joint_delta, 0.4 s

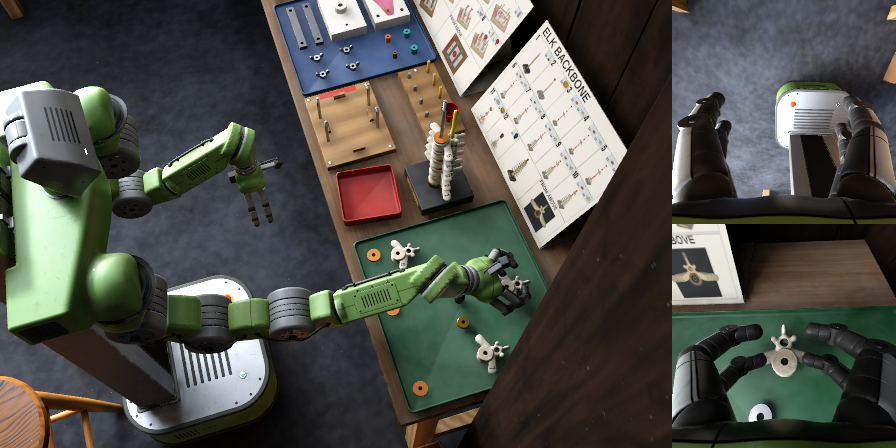R joints 10 39 36 40 30 -74 101, 843 -298 866, 80 0 -60, -1 -100 0, 40, tips 18 -28 130, 18 28 131, -18 28 131, -18 -28 131. L joints -3 -63 96 84 110 159 -157, 342 184 715, 0 0 -100, 0 -100 0, 126, tips 18 74 147, 18 -74 147, -18 -74 147, -18 74 147. Torso joints 473. Base. Camera 401 -746 2196, 7 47 -88, 96 -28 -7

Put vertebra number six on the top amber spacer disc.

R500493495502496512494488t500506500i500493500m500493500r500507500 B500500500
